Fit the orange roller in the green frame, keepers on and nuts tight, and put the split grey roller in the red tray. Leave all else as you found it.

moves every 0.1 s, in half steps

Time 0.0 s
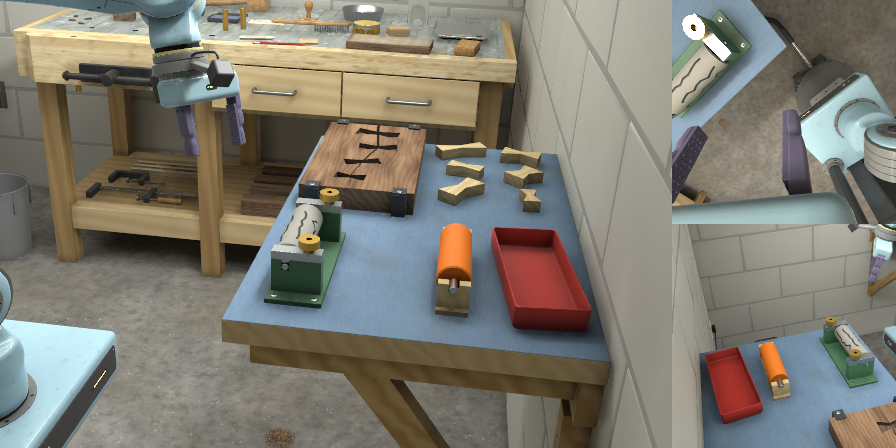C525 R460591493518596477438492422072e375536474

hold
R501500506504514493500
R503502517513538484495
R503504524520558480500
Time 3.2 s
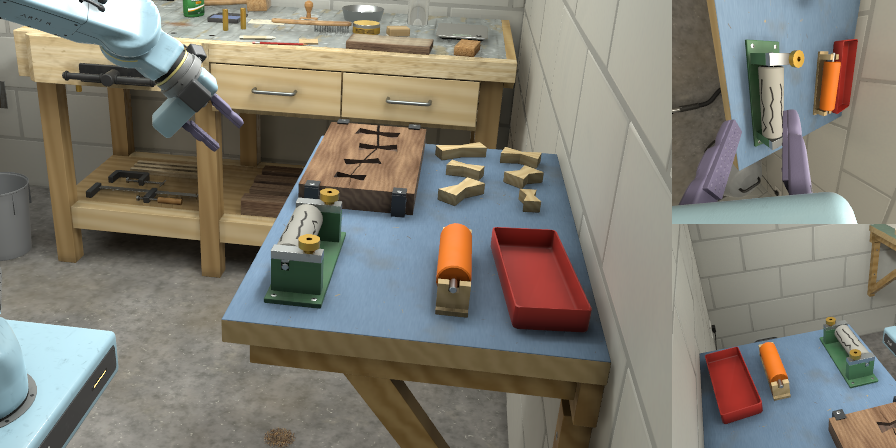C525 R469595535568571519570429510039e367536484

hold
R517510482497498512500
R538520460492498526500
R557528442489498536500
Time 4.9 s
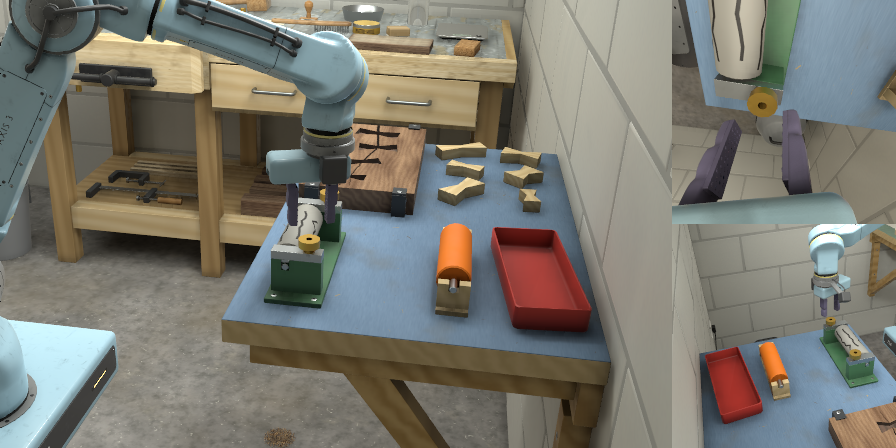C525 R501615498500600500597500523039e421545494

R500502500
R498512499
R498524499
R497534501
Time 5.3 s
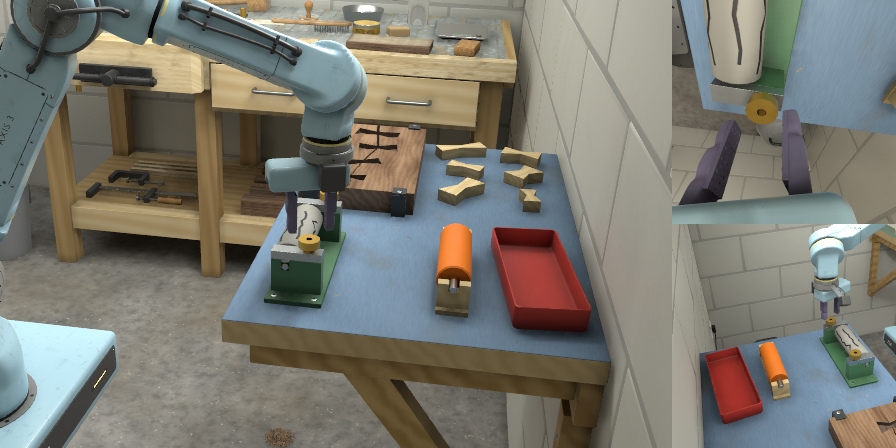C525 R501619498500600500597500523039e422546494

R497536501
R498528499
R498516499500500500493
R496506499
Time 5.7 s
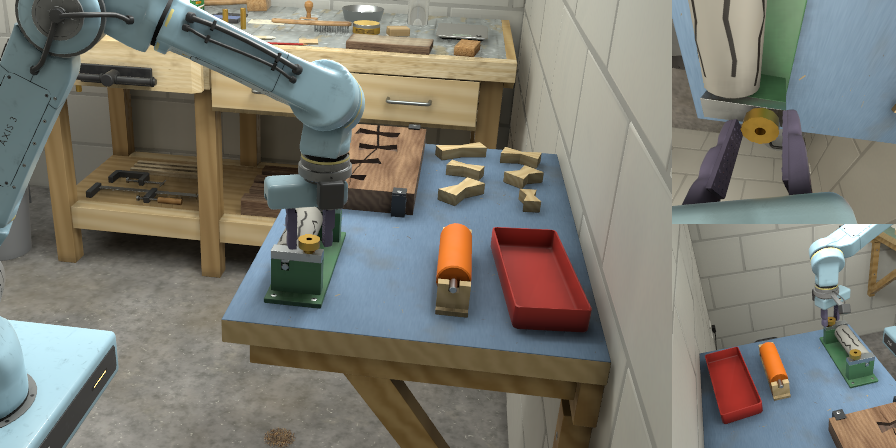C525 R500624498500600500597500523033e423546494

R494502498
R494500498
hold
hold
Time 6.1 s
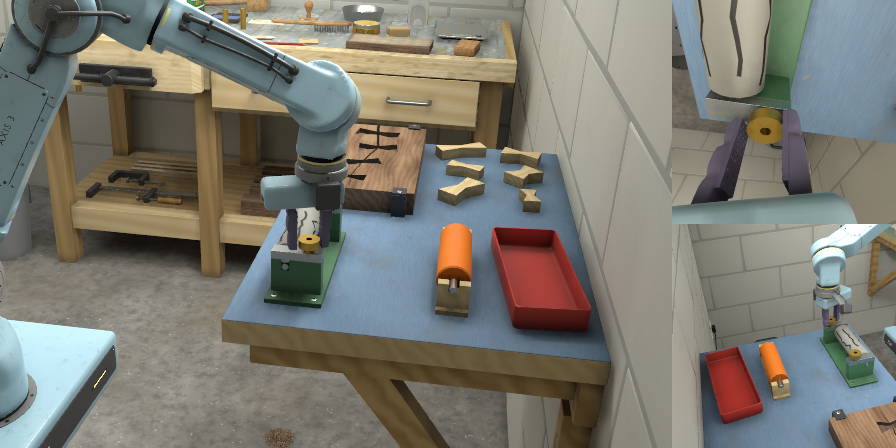C525 R499624497500600500597500523032e422546494

R500500500500500500468
hold
hold
hold
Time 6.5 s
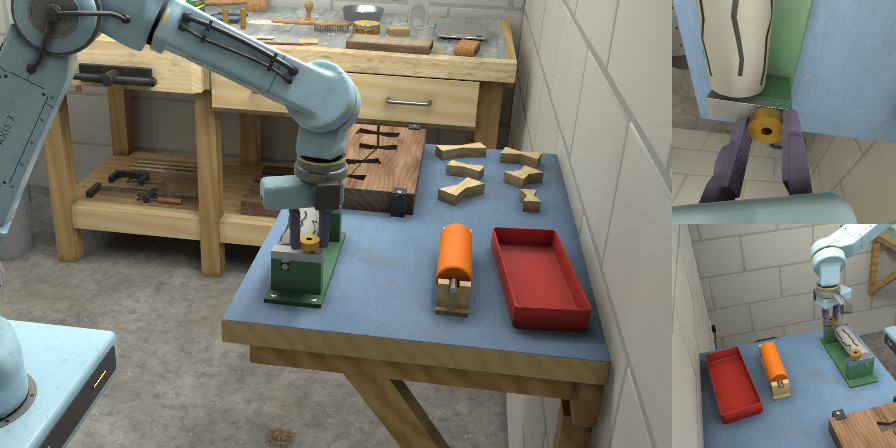C525 R499624497500600500597500523027e422546494

hold
hold
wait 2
R499500504501456498500
R496500509501410498500
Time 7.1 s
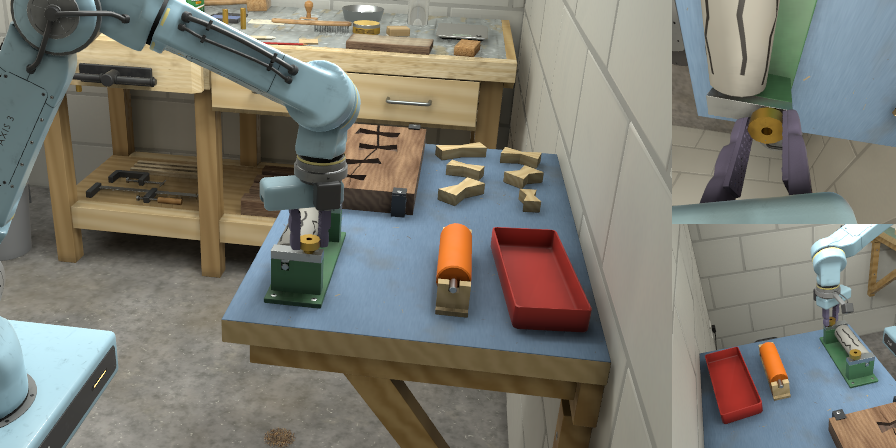C525 R499624498500600500593500536027e422546493

R493500510501396498500
R492500509501394498500
R491500506501392498500
R489500505503392499500
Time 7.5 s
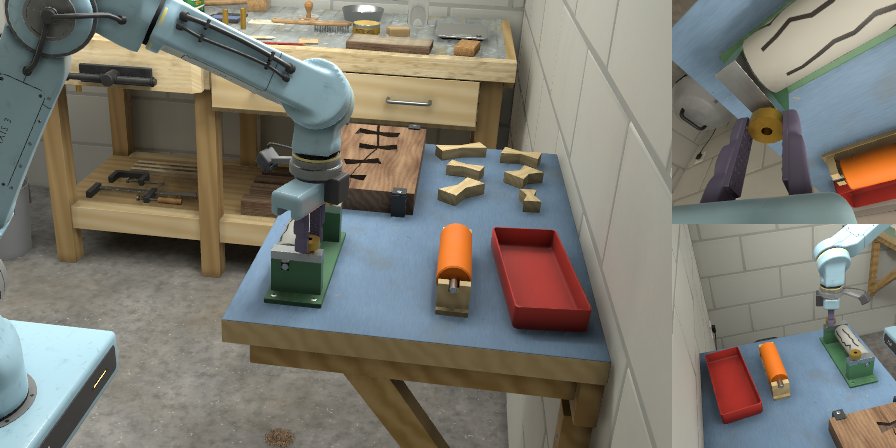C525 R497624499500600499549501587027e421545490

R489500502503392499500
R490500501503396499500
R491500499503396499500
R492500497503400499500
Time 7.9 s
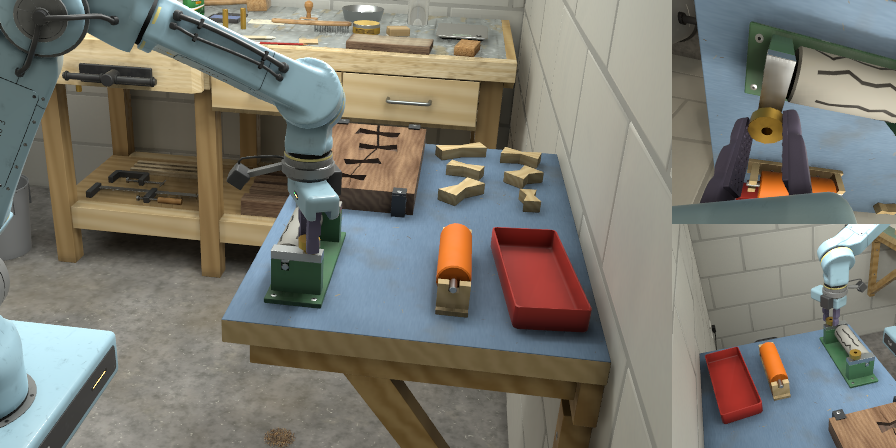C525 R494624500499600499463501593027e419544487

R492500495503398499500
R494500494503400499500
R496500492503400499500
R498500492503400499500
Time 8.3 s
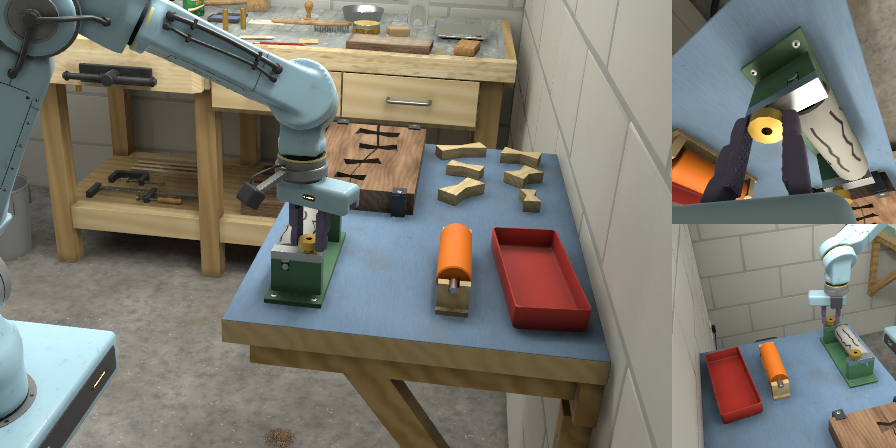C525 R492624498500600499409501541027e418543484

R499500490503398499500
R502500489503400499500
R504500491503398499500
R505500492503400499500
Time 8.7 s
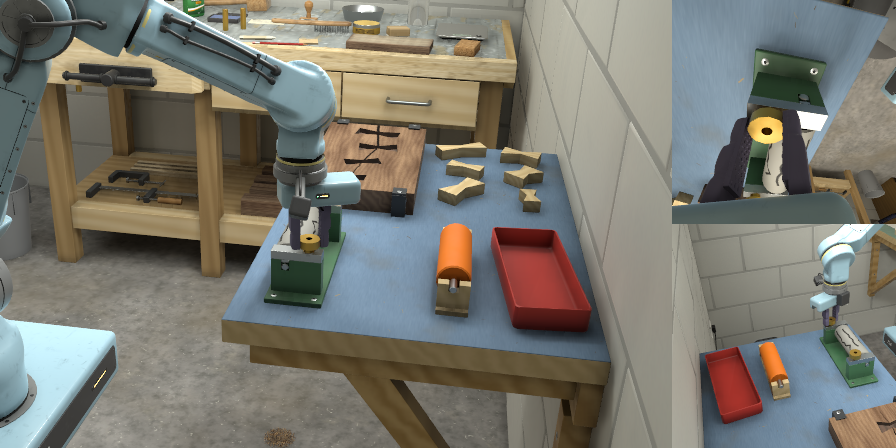C525 R492624495500600499406500466027e418544480

R507500493502398501500
R509500494502402501500
R509500497502418501500
R506500499502458501500
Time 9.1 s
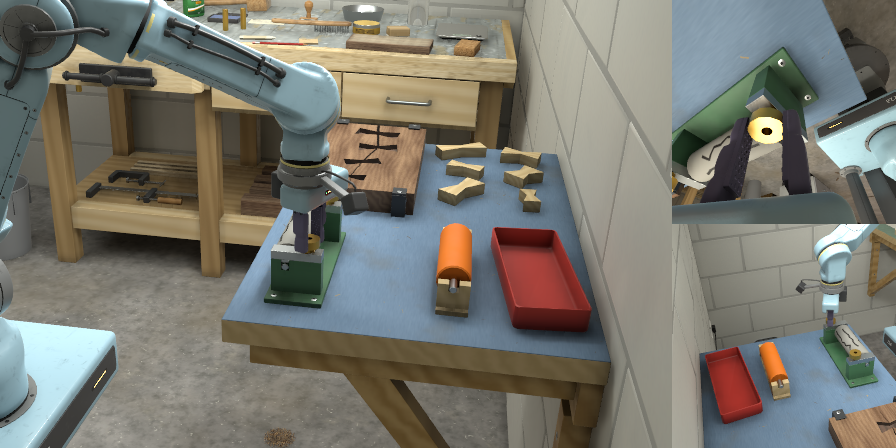C525 R494624494501600499451499413027e419545476

R502500501502490501500
hold
hold
R501500503502500501511
hold
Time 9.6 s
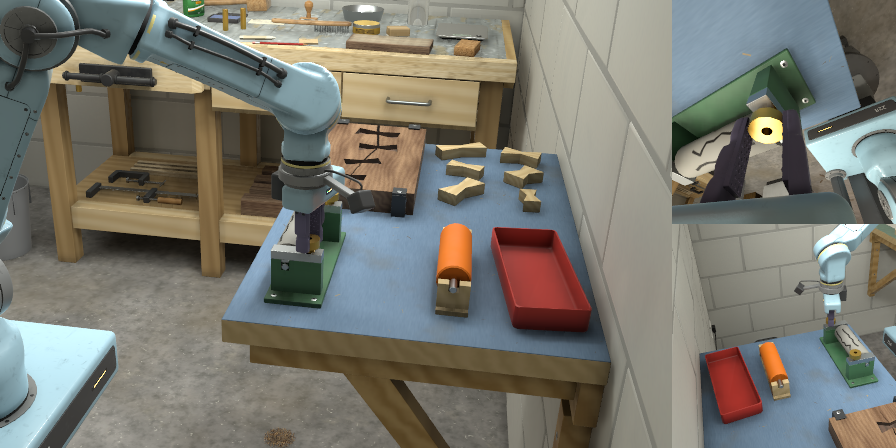C525 R494624493501600499455499411027e419545476

hold
hold
R499500502502508501500
R494500498502522501500
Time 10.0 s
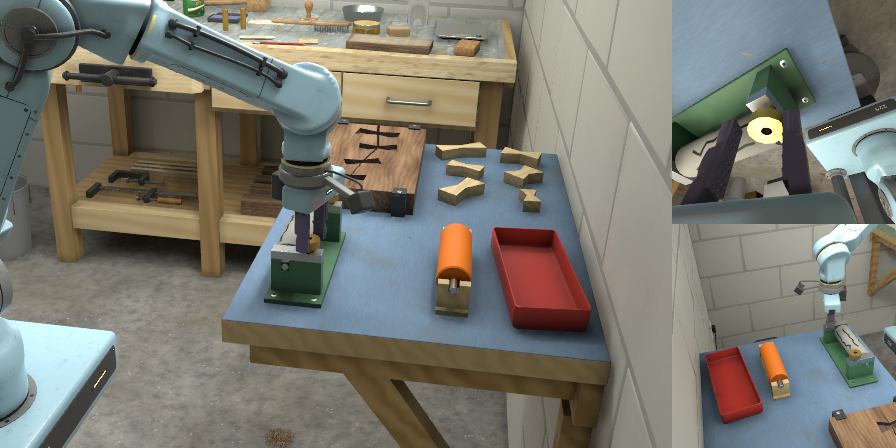C525 R494624493500600500454500411038e419545476

R491500499500546500500
R491500503500574500500
R491500511500592500500
R492500512500598500500
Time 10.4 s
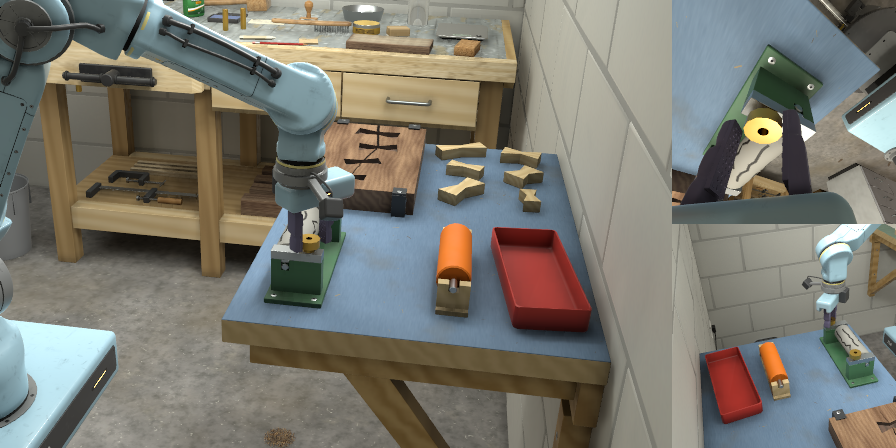C525 R492624494500600500416500445038e417544478

R494500513499598502500
R497500515499598502500
R499500516500598500500
R502500516500600500500
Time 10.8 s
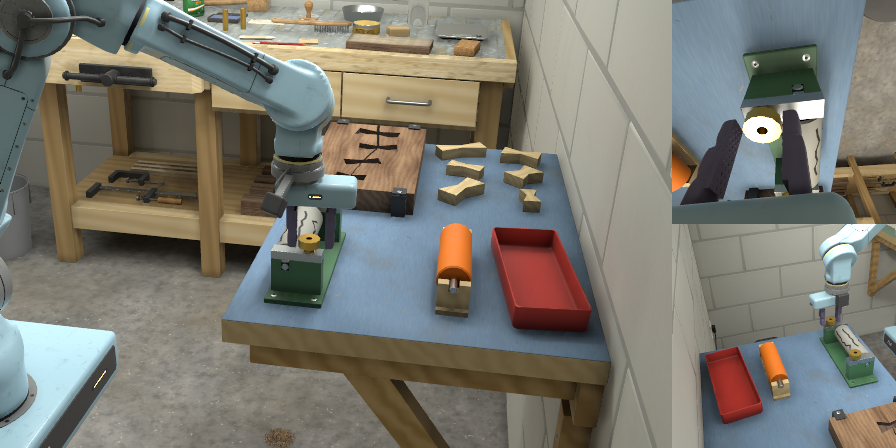C525 R491624498500600500401500516038e417543482

R506500513500600500500
R508500513499600502500
R511500512499602502500
R513500509500602500500
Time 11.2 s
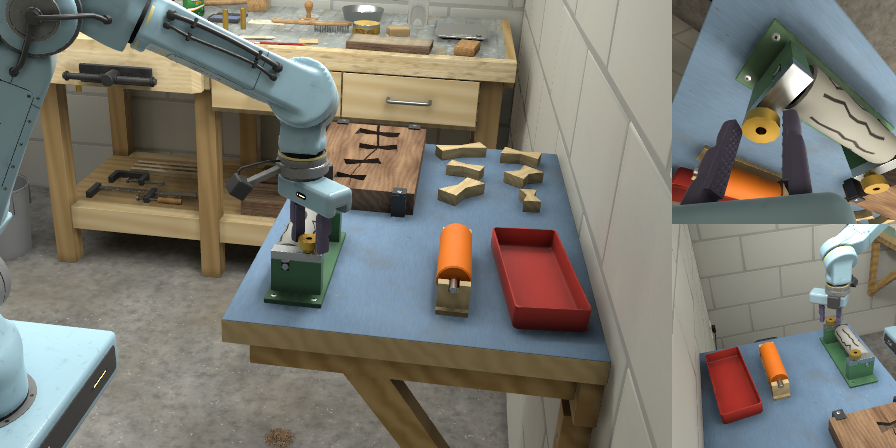C525 R493624500500600500441500581038e418544486

R516500505500602500500
R515500503501602503500
R516502501501602503500
R517500497500606500500
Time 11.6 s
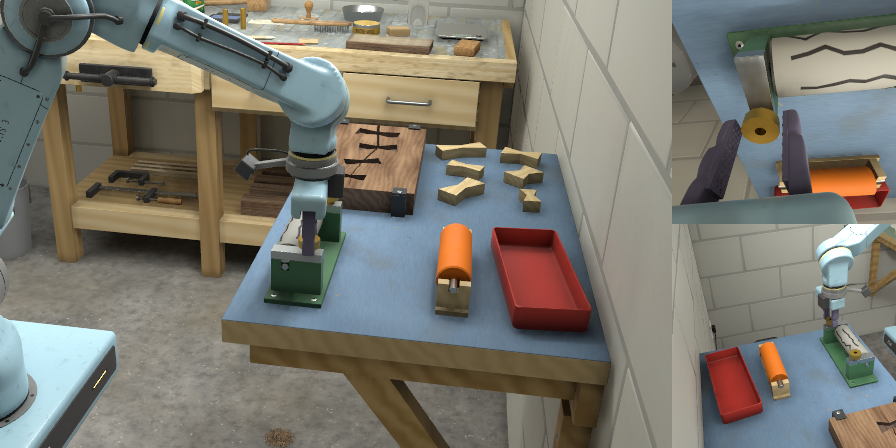C525 R496624501500600500504500600038e421545489

R515500495500606500500
R513500492499606502500
R512500489499608502500
R512500486500610500500
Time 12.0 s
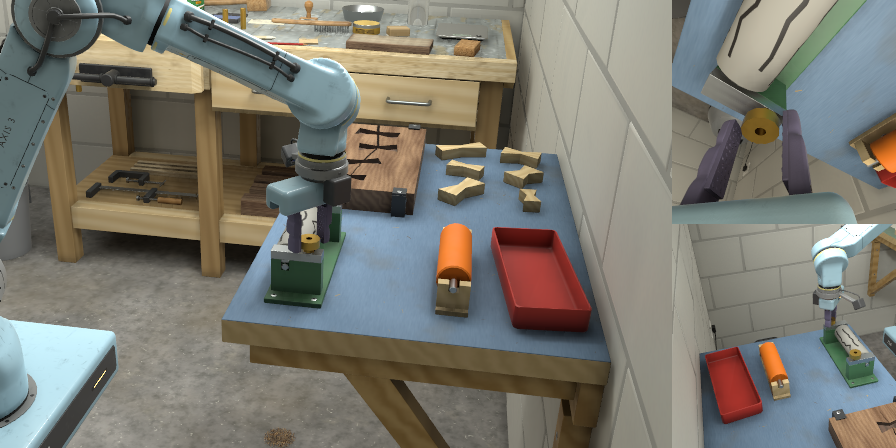C525 R499624499500600500582500557038e422546493

R505500484500608500500
R504502483501606503500
R499502483501608503500
R497500483500608500500
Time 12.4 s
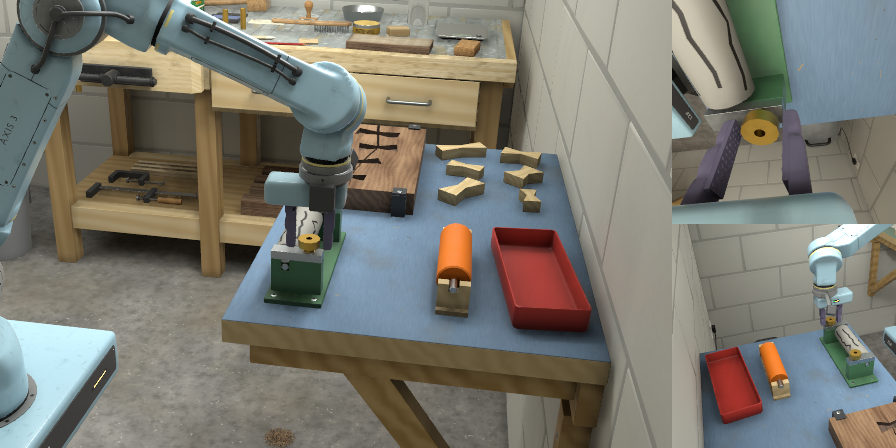C525 R500624496499600500598501478038e423546495

R493498486500606500500
R490500486499606502500
R488502490499610502500
R487500494500592500494
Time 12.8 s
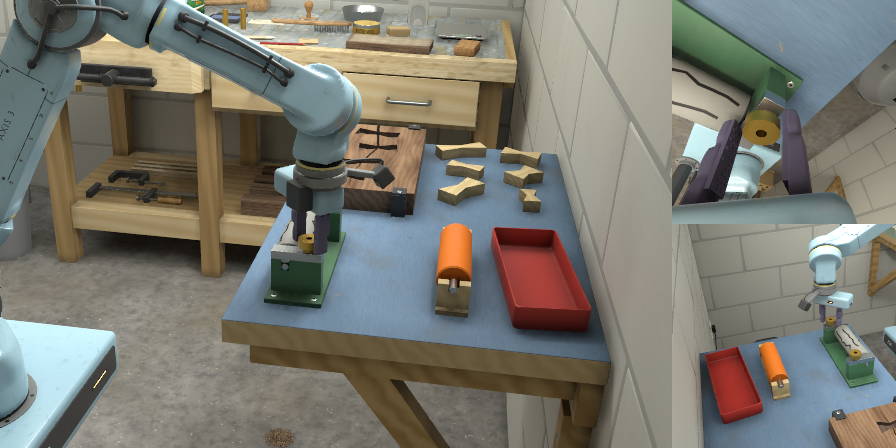C525 R498624493500600500551500414038e421546499

R490500501500550500500
R496500507500514500465
hold
hold
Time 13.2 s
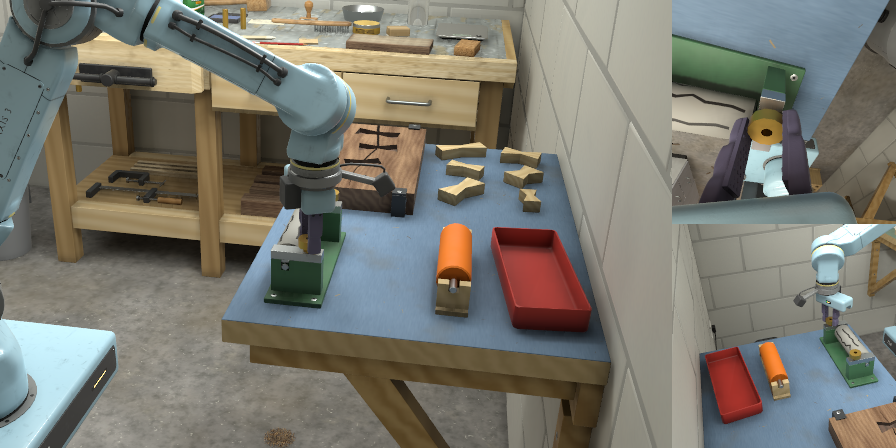C525 R497624493500600500530500405028e420545500

hold
hold
hold
R505500503500454500500
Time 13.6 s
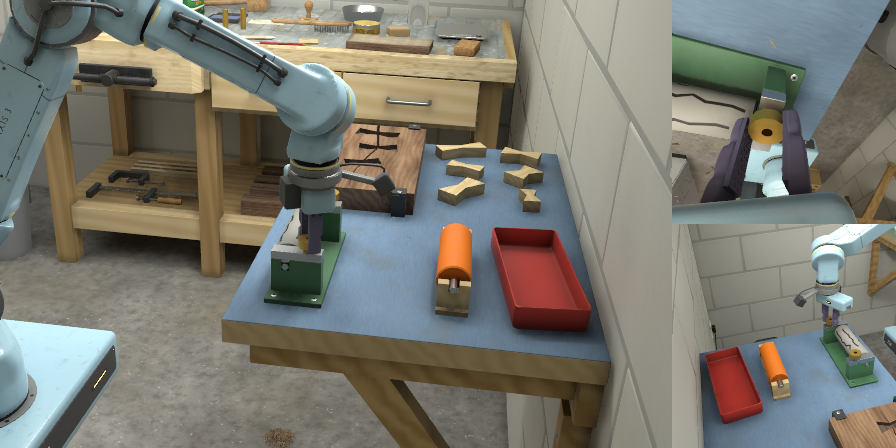C525 R497624493500600500531500405027e420545500

R508500505501410498500
R509498508501396498500
R508498510501396498500
R505498511501394498500
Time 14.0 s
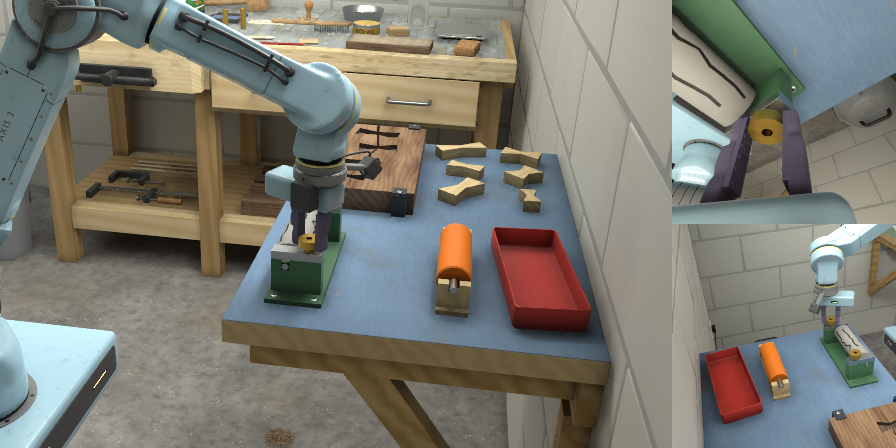C525 R499624495500600500587500450027e421546497

R504498512501394498500
R501498513501392498500
R500498512501396498500
R498498511501396498500
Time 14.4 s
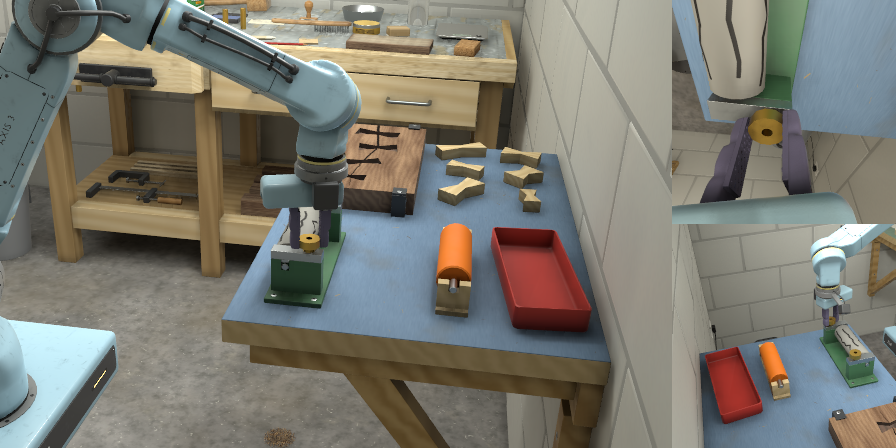C525 R499624498499600499596501528027e422546494

R496498509504394498500
R495498508504394498500
R493498507501394498500
R492498504502392497500
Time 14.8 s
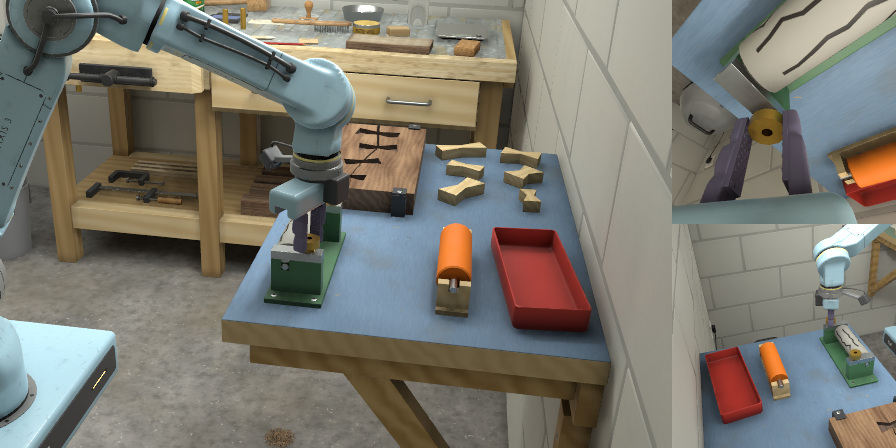C525 R497624500499600500547501588027e421545491

R492498502502394497500
R490498501502394497500
R491498499502396497500
R492498497502396497500
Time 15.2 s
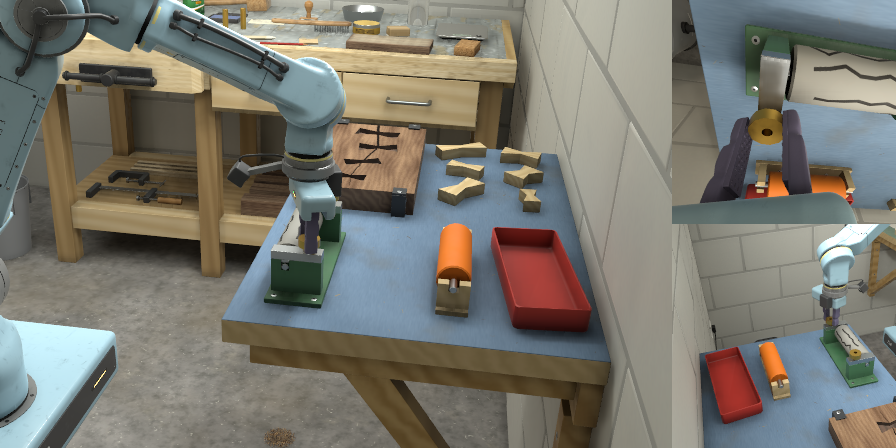C525 R495624500499600499479500598027e419544487

R493498496501396498500
R494498494501398498500
R497498493503398499500
R498498492503396499500
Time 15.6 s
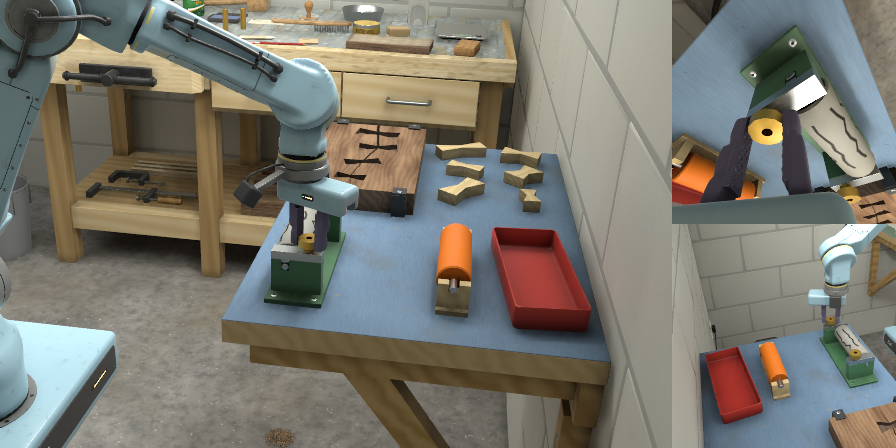C525 R492624498499600499412500548027e418544484

R501498491503396499500
R501498491503398499500
R503498492503398499500
R505498492503400499500
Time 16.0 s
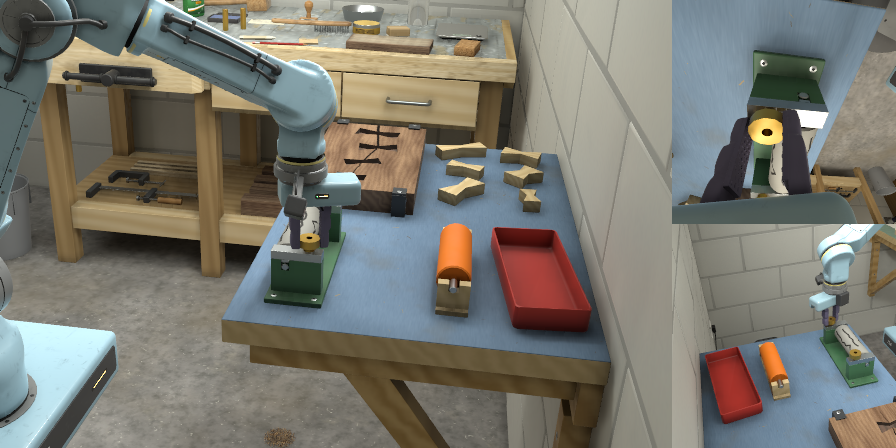C525 R492624495500600499404499473027e418544480

R507498493503398499500
R509498494503396499500
R509498497503406499500
R506498499503448499500
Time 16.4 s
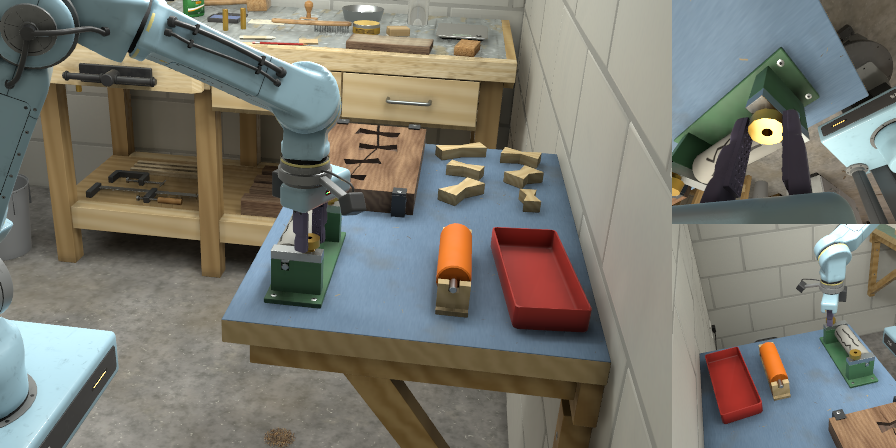C525 R494624493500600499448499415027e419545476

R502498501504482501500
hold
hold
R499498502502500501511
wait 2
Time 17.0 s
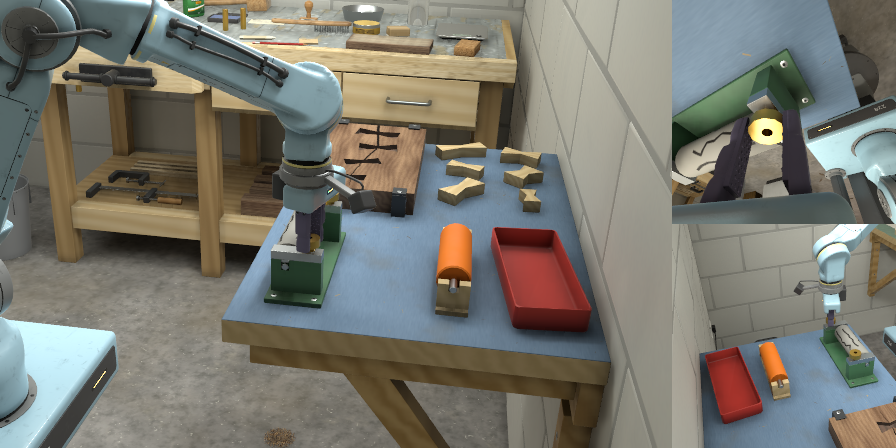C525 R494624493500600499455499411027e420545476

hold
hold
hold
R499500502500504500500
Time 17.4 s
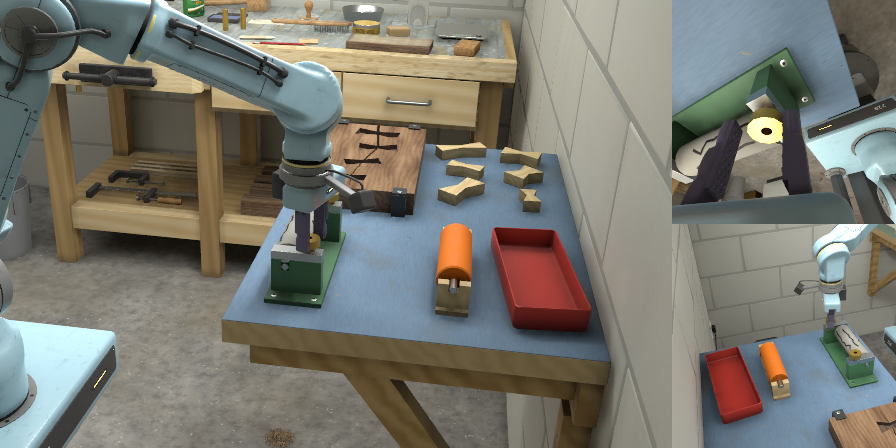C525 R494624493500600500455500411038e420545476

R496500499500518500500
R492500497500536500500
R490500501500564500500
R490500508500586500500
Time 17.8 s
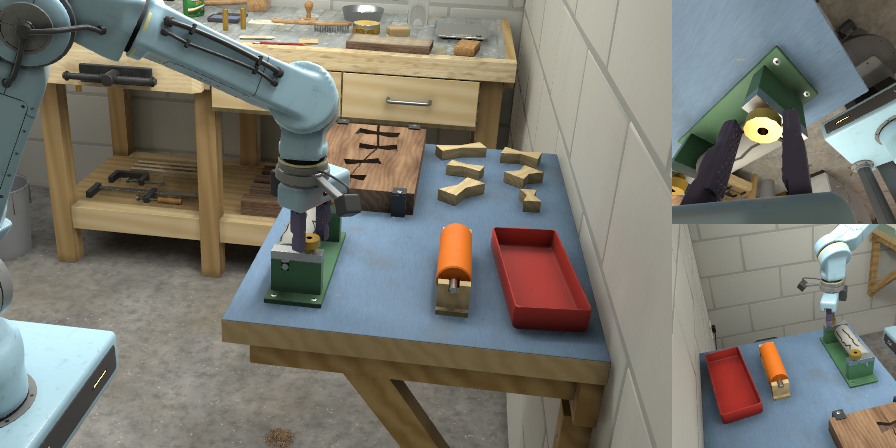C525 R493624493500600500432500427038e418544477

R491500513500598500500
R494500513500598500500
R496500514500600500500
R500500514499600502500
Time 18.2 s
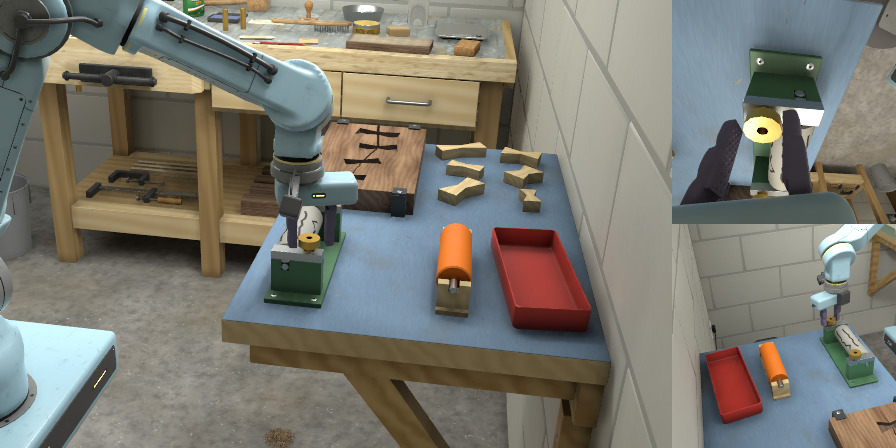C525 R491624496500600500400500493038e416543481

R502500516499598502500
R505502515500598500500
R506500513500598500500
R510500511499600502500
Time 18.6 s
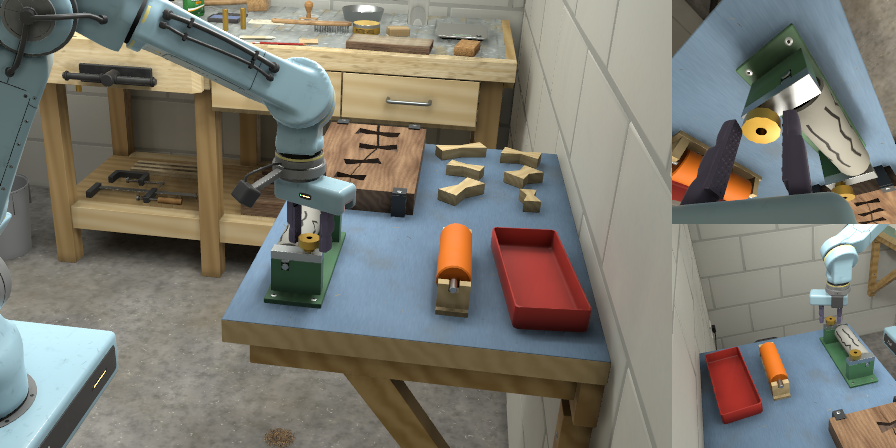C525 R492624499500600500422500562038e417543485

R512500510499600502500
R514500507500602500500
R516500505500602500500
R516500501502604501500
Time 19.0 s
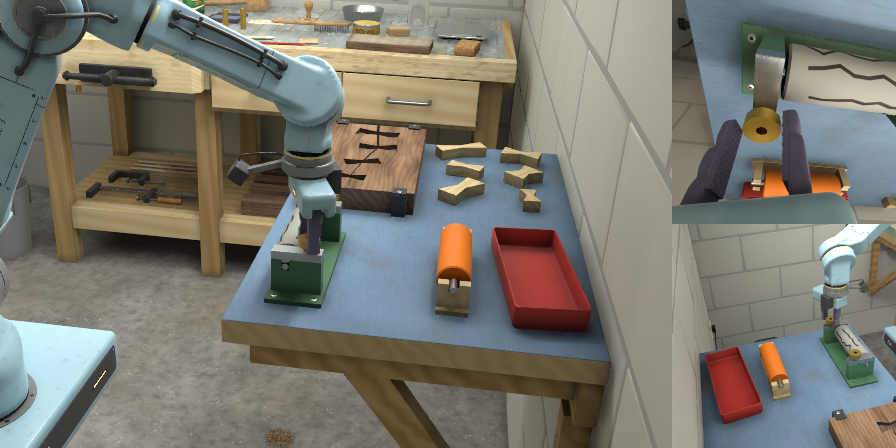C525 R495624501500600500488500599038e419544488

R517500499501602503500
R515500495499604502500
R514502493499606502500
R512500489500606500500
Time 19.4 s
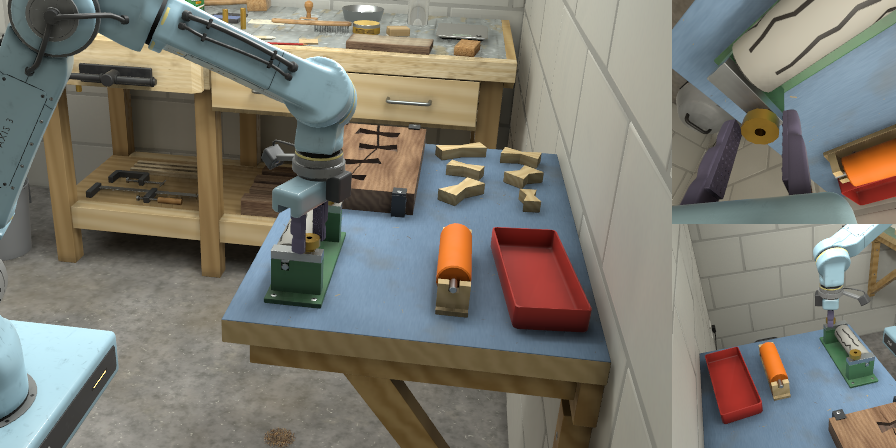C525 R498624500500600500562500578038e422545492

R512500486500608500500
R507500486499608502500
R505502484499608502500
R501500484500606500500
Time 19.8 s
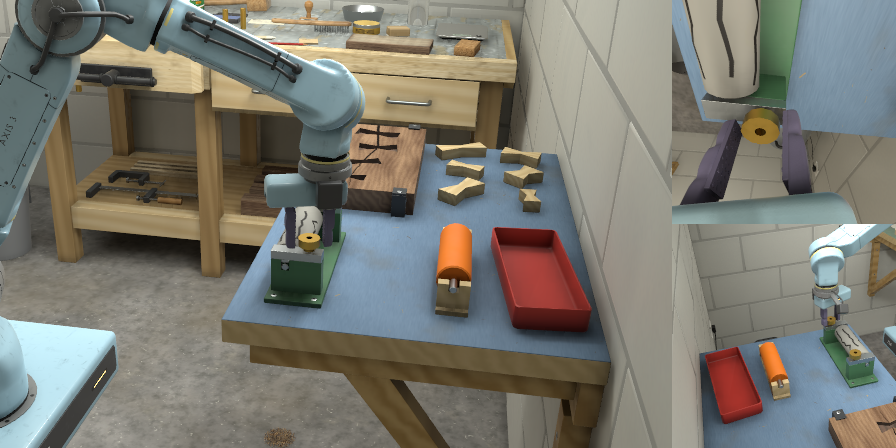C525 R500624497500600500600500508038e423546495

R497500483500608500500
R494500484502608501500
R493502486502610501500
R489500488499608502500
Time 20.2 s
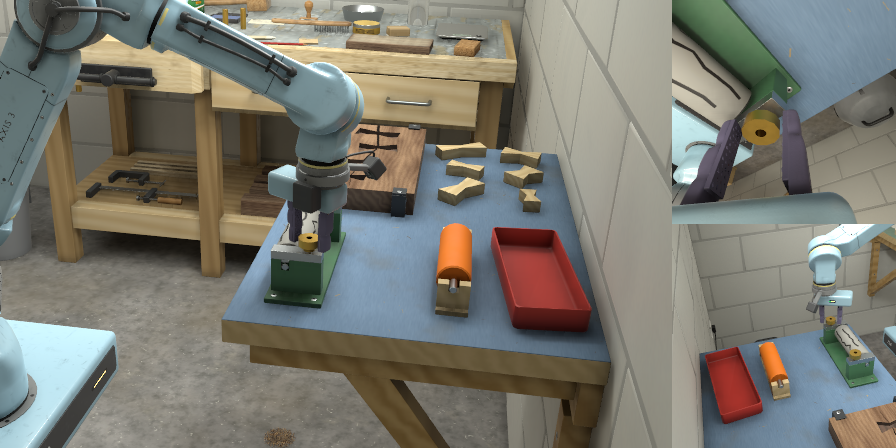C525 R499624493500600500573500432038e422546497

R487500491499604502494
R489500498500566500500
R494500506500524500462
R498500506500504500500
